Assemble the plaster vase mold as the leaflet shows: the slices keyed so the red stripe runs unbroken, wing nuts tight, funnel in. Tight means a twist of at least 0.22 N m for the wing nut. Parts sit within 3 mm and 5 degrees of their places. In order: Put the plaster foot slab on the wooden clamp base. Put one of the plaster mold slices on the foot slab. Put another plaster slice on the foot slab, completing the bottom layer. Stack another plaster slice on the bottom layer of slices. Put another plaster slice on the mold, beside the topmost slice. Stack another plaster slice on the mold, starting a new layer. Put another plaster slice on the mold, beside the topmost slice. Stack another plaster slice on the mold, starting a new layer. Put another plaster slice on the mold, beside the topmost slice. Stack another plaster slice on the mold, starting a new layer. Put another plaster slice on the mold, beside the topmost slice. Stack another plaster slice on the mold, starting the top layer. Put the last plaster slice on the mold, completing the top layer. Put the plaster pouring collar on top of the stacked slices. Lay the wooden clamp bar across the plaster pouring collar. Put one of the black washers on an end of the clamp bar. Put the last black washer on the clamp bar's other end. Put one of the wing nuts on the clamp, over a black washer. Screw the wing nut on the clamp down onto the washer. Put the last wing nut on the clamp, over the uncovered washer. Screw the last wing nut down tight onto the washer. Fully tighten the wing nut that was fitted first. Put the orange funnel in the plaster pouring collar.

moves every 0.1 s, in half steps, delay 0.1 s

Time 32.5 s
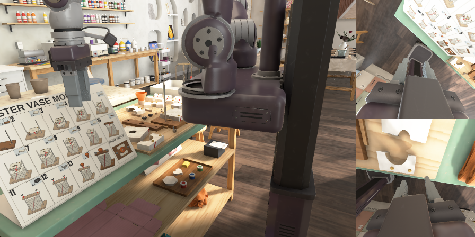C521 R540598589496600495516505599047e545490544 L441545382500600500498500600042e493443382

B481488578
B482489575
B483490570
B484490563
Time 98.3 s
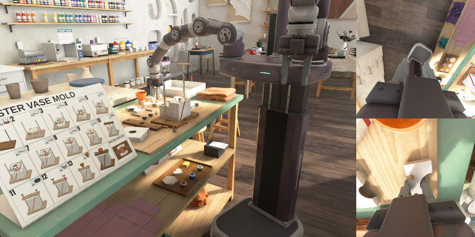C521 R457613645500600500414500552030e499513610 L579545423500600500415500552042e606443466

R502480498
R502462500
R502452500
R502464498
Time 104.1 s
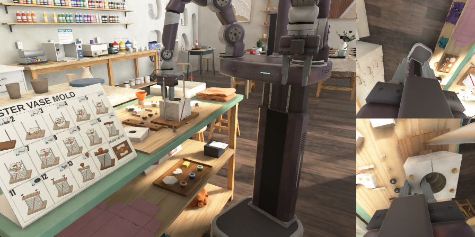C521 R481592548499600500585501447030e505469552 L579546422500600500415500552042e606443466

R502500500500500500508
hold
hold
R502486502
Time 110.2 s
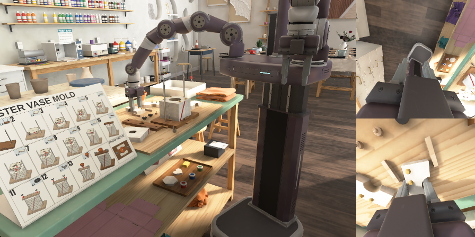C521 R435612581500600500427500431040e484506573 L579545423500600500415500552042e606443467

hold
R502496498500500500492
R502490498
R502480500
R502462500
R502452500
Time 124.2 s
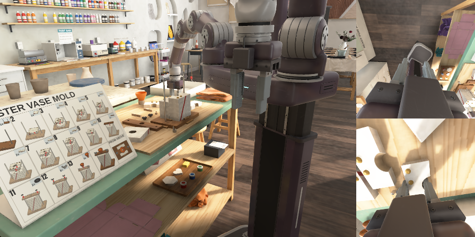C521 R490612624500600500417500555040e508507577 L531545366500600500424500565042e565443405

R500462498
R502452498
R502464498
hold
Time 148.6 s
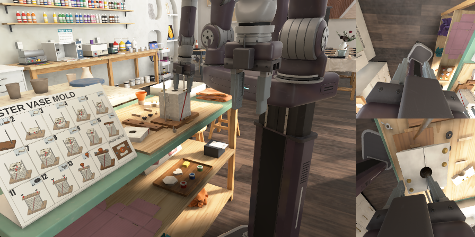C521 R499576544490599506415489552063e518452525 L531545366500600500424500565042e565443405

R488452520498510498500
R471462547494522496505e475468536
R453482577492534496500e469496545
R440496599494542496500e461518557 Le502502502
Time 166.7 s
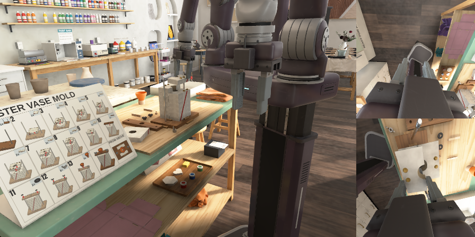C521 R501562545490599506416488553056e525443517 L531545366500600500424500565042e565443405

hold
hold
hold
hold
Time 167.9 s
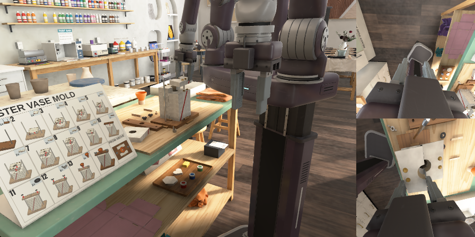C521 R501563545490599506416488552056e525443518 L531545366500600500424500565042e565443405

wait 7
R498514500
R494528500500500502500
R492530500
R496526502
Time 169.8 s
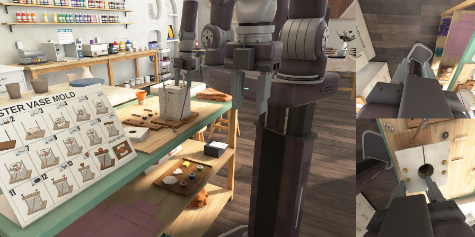C521 R500571545490599506416488552070e520449523 L531545366500600500424500565042e565443405

hold
hold
hold
hold
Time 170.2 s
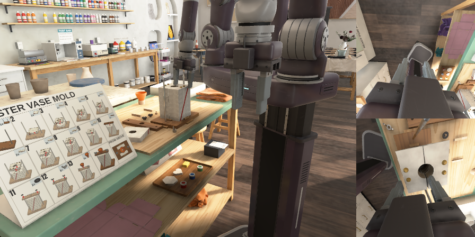C521 R500571545489599506416488552062e521449523 L531545366500600500424500565042e565443405

hold
R502496500
R500476500
R496454496
R480442478500498498500
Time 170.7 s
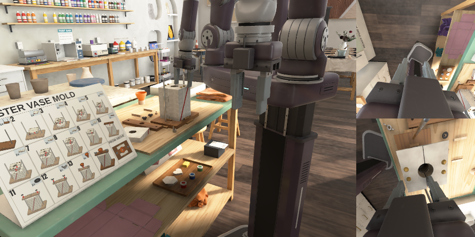C521 R500568545489599506416488552063e522445521 L531545366500600500424500565042e565443405

R459438457498494496492
R437444439498492496500
R423454425496490494500
R415470416494488494500
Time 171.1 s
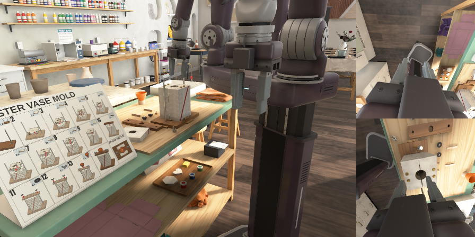C521 R490556535492599506413490549055e524439511 L531545366500600500424500565042e565443405

R411490416494488494500
R413522424494488494500
R415552434492488496500
R419574443492488496500
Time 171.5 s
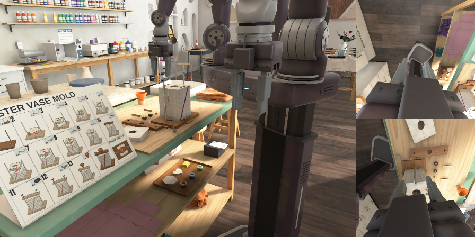C521 R472557518498600504409497541055e508443509 L531545366500600500424500565042e565443405

R425584449494488496500
R427588453496488500500
R431590457498488502500
R433592459498488504500
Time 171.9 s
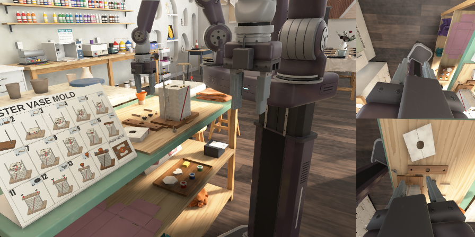C521 R455575507501600501406501533055e484458505 L531545366500600500424500565042e565443405

R433594459498488504500
R437596461498490502500
R443592465498492502500
R458578475500494504500
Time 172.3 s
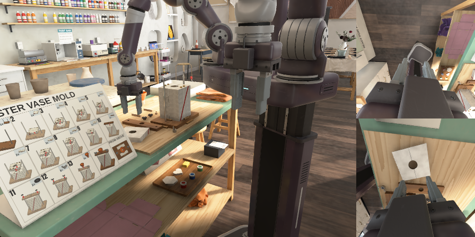C521 R441595498502600500403502526055e469477500 L531546366500600500424500565042e565443405

R476560486500496504500
R490532492
hold
R502500500
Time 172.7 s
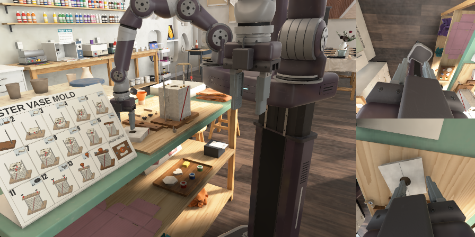C521 R436606496501600500403500523055e465485498 L531545366500600500424500565042e565443405

hold
hold
hold
hold
hold
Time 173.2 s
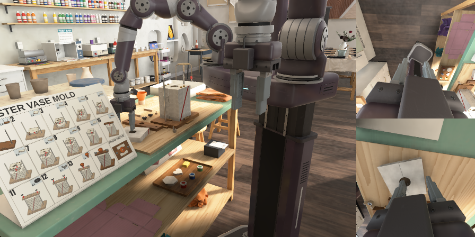C521 R436606496500600500403500523055e465485498 L531545366500600500424500565042e565443405

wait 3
R502498500
hold
hold
R500510500498498500500
R500524500
R500526500500498502500
R500518500
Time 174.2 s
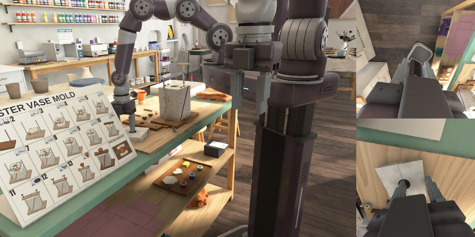C521 R436610496500600500402500522055e464489498 L531545366500600500424500565042e565443405

R502508500
hold
R502498500
R502498500500500500492
hold
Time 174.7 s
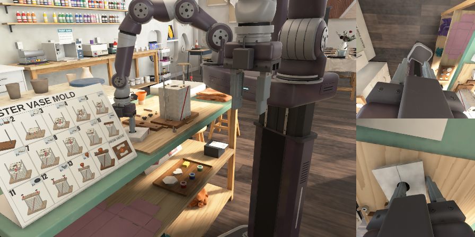C521 R436611495499600500402499522055e463490498 L531545366500600500424500565042e565443405

hold
R500498500500500500492
hold
hold
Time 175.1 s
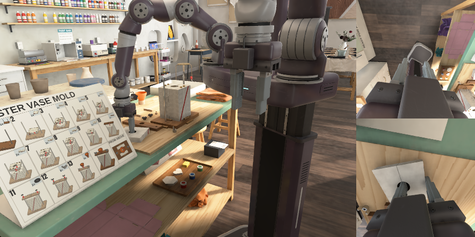C521 R436611495500600500402500522049e463490498 L531545366500600500424500565042e565443405

R502498500
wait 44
R502490500
R502480500
R502464500
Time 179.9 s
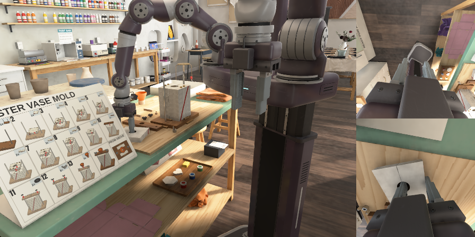C521 R436610495499600500402499522049e464488498 L531546366500600500424500565042e565443405

R502452500
R502464500
hold
hold
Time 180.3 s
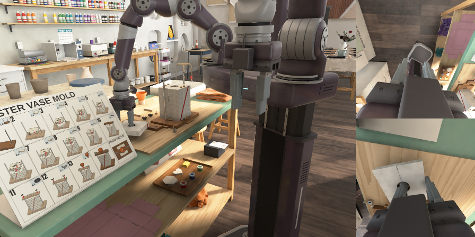C521 R436604495499600500402499522049e466483498 L531545366500600500424500565042e565443405

hold
hold
hold
hold
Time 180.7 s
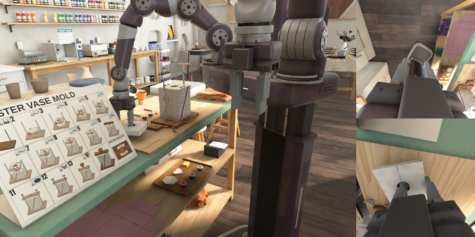C521 R436604495500600500402500522049e466483498 L531545366500600500424500565042e565443405

hold
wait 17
R506472510500502500500
R510446522498504500500
R519424542498508500500
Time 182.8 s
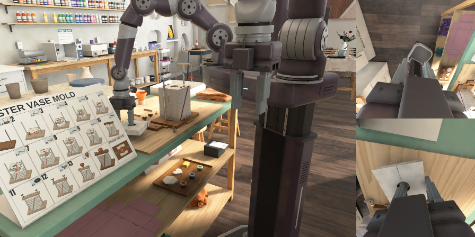C521 R436600497499600500403499523049e468478500 L530546366500600500424500565042e565443405

R525410560500512498500
R529404573500514498500
R531406581500516498500
R532410585502516498500
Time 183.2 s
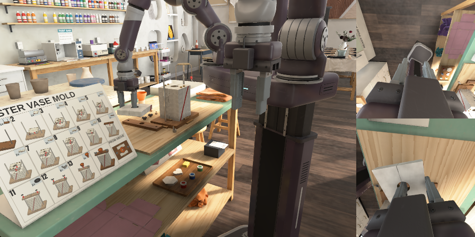C521 R441582510499600499405499531049e479463510 L531545366500600500424500565042e565443405

R534414587502514498500
R540422593502514498500
R544434599500512498500
R552452603500510498500
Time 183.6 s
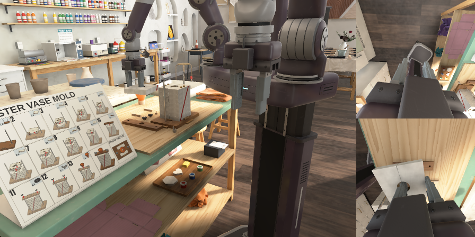C521 R448565529499600499409500541049e492452519 L531546366500600501424500565042e565443405

R560468603502508500500
R574480587502506500500
R587488564502506498500e544480527
R600498524502510498500e546478509
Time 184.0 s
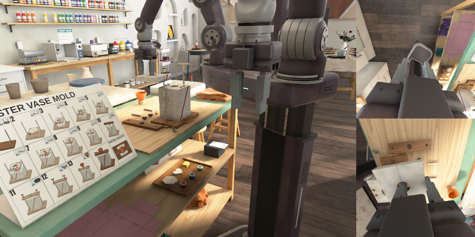C521 R462559550499600499411499545049e502448527 L531545366500600500424500565042e565443405

R602504490502512498500e548478493
R586516474500510496500e534488491
R560522475500506496500e514498498
R530516487500504498500
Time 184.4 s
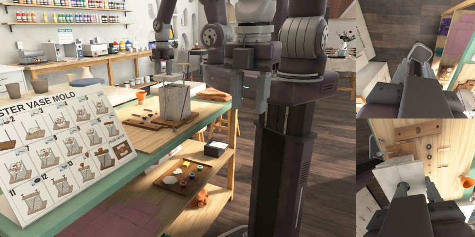C521 R480562549499600500414500552049e509445526 L531546366500600500424500565042e565443404

hold
hold
hold
hold
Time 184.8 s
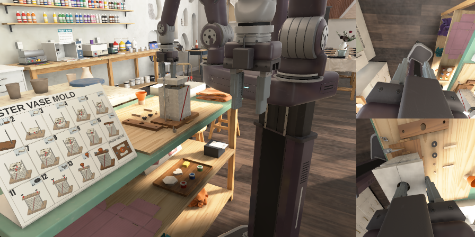C521 R482563548500600500415500553049e509445526 L531545366500600500424500565042e565443404

hold
hold
R502498498
hold
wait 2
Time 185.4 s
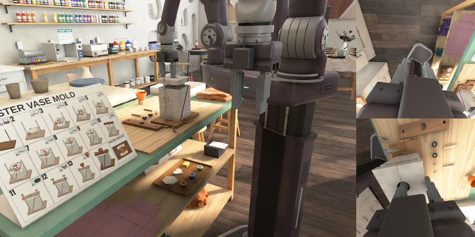C521 R483564548500600500415500553049e509445526 L531545366500600500424500565042e565443404

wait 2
R504506498
R506516496
R506516496
R504512498
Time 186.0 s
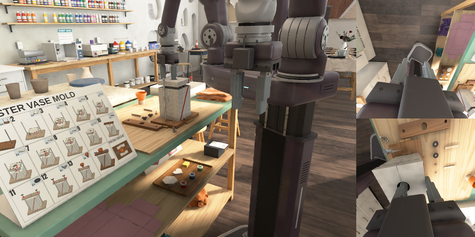C521 R483566547500600500415500553049e508447527 L531545366500600500424500565042e565443404

R502510498
R502508500
R502504500
hold
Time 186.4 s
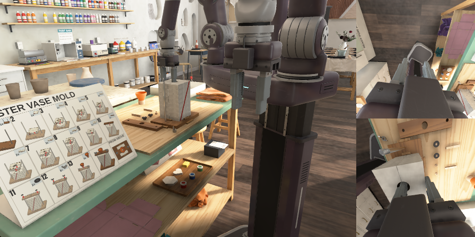C521 R483568547500600500415500553049e506448528 L531545366500600500424500565042e565442404

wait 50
R502506498
R502512498500498500514
R502514498
R502512500500500500492
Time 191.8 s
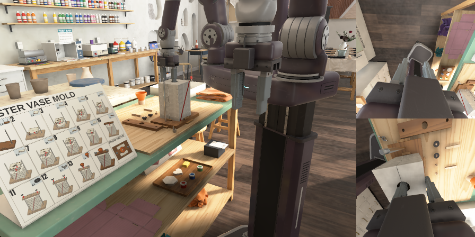C521 R483569547500600500415500552062e505449529 L531545366500600500424500565042e564443404

R500508500
hold
R502500500500500500496
hold
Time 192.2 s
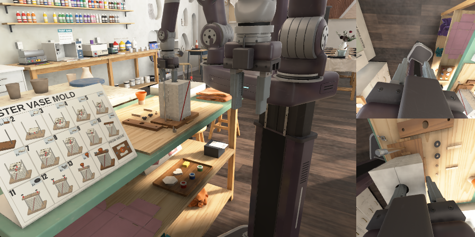C521 R483571547500600500415500552050e505449530 L531545366500600500424500565042e565443404

R502498500500500500503
R500496500
R500484500
R502470498
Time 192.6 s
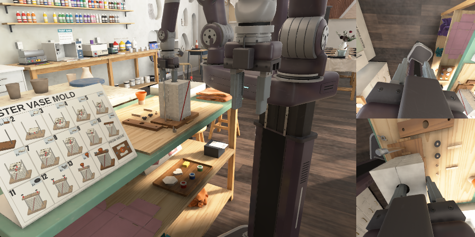C521 R483570547500600500415500552053e505449529 L531545366500600500424500565042e565443404

R502456498
R498450496500498500500
R482452486500486500500
R461464471500470500503
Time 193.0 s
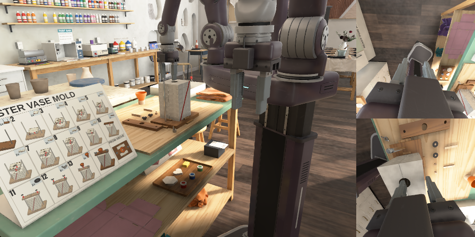C521 R483561546500600500414500551053e511444523 L531545366500600500424500565042e565443404

R433486455500452500500
R415510440498436498500
R411534436498426500500
R419556441498422500500
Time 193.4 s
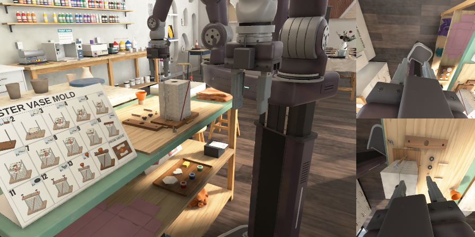C521 R468559536501600501401501515056e502446519 L531545366500600500424500565042e565442404

R437578455498422502500
R453594471498422502500
R464604483498422502500
R468610489498422502500
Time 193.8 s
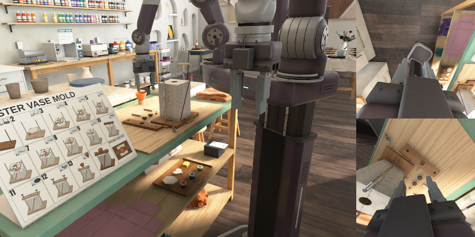C521 R455577527502600501409502458056e483460519 L531545366500600500424500565042e565442404

R472612494498426504500
R474608496498434504500
R484590496500454504500
R492564498500472502500
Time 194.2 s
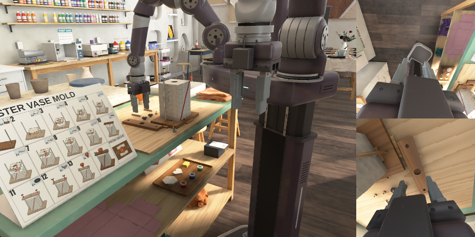C521 R449600526502600500441501420056e470479520 L531545366500600500424500565042e565443404

R498534498
R502512498500496502500
hold
hold
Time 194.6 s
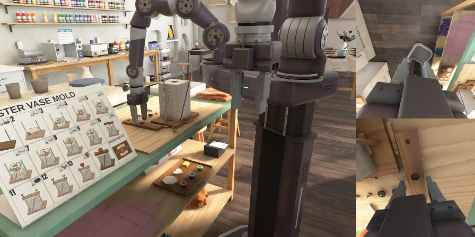C521 R448607526501600500448501415056e468483521 L531545366500600500424500565042e565442404

R502498500
hold
hold
R500514502500500502500
R498530502500502504500
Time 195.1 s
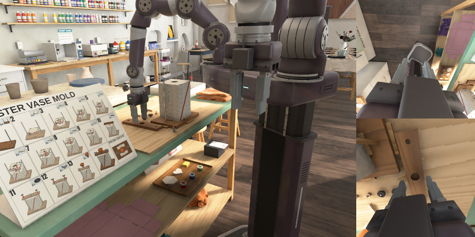C521 R448607526500600500448500415056e468484521 L531545366500600500424500565042e565443404

R500532502
R502522500
R502510500
hold
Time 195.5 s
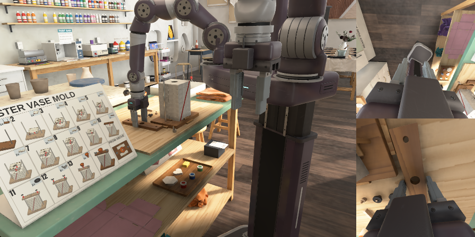C521 R447613526499600500447500415056e466489521 L530545366500600500424500565042e565443404

R502498500
R502498500500500500484
hold
hold
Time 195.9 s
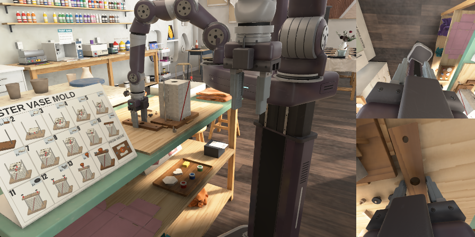C521 R447614526499600500447500415048e466489521 L531545366500600500424500565042e565443404

hold
R502496500500500500492
R502490500
R502480500
R504464500
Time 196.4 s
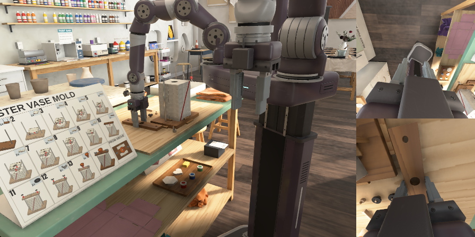C521 R447613526499600500447500415048e467487521 L531545366500600500424500565042e565443404

R504452500
R504466498
R502486498500500500500
hold
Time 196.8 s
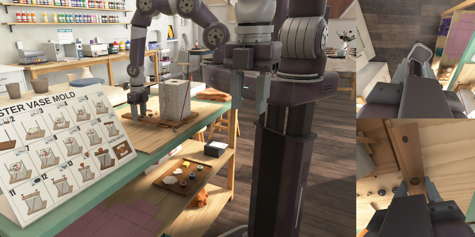C521 R448606526499600500447500415048e469482521 L531545366500600500424500565042e565443404

hold
R506472502500508500500
R512440502500520500500
R524406504500542500500
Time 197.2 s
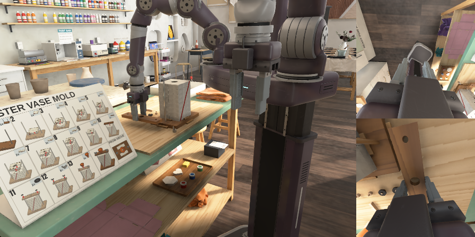C521 R448602526499600500443500418048e472476520 L530545366500600500424500565042e565442404

R534386505500562500500
R542376507498576498500
R546374511498582498500
R552380523498584498500
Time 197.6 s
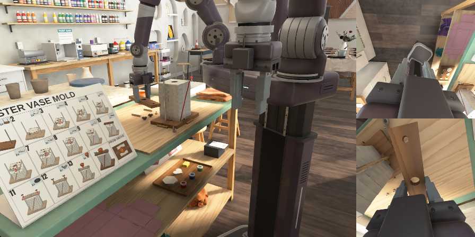C521 R455578528498600500412498452048e489456519 L531545366500600500424500565042e564443404

R561388533498582498500
R577404543500580498500
R593424552500576496500
R607452554500570496500
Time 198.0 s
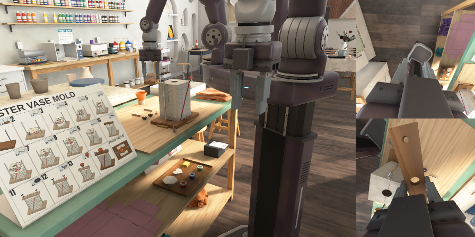C521 R469555536497600500401497510048e511442517 L531545366500600500424500565042e564443404

R611478548500562496500
R591504536500548498500
R564522523500532498500
R532518511502516496500
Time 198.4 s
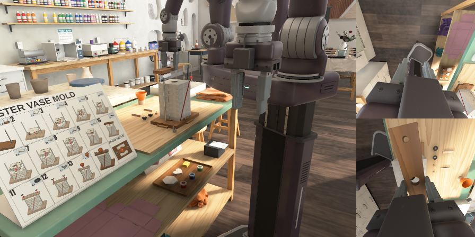C521 R489553545498600500413498549048e521440518 L531545366500600500424500565042e565443404

R510506504
hold
hold
hold
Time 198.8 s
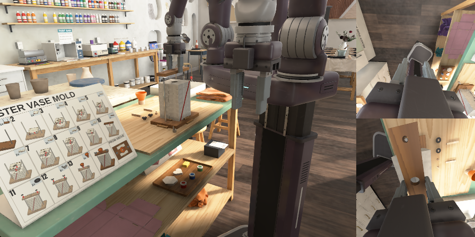C521 R491554546499600501415499553048e521440518 L531545366500600500424500565042e565443404

hold
hold
R502506498
R504514496500502500500
R504514498
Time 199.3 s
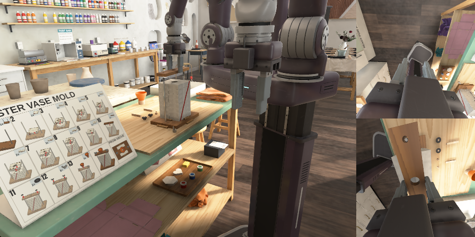C521 R491556546499600501415499553048e520441519 L531545366500600500424500565042e565443404

R502510500
R500506500
hold
hold
